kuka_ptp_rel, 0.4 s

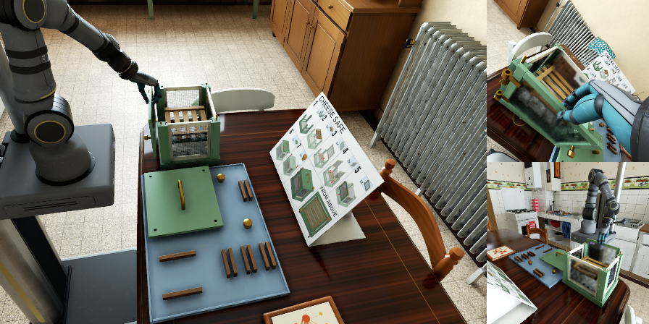R joints -11 -2 49 137 -52 40 103, 299 240 214, -1 -2 -100, 100 -6 -1, 4, tips 13 32 105, 18 49 105, 4 49 105. Torso joints 576. Base. Camera 311 -773 889, 23 69 -69, 97 -24 8

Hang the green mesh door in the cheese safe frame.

PTP_REL {A1 0.20, A2 3.04, A3 -0.19, A4 -0.05, A5 -4.42, A6 -0.20, A7 3.34}
GRIP(0.0)
